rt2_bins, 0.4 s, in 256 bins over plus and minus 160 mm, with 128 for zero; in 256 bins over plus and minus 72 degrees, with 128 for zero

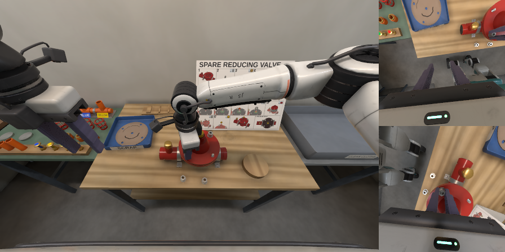R 397 9 126, 0 0 -100, 97 23 0, 18. L 329 270 278, 0 0 -100, 0 -100 0, 55. Base. Head 0 48. Camera 149 0 560, 67 0 -74, 0 -100 0

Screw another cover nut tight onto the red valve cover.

0 128 129 128 128 128 128 189 128 128 128 128 128 128 146 128 128 128 128 128
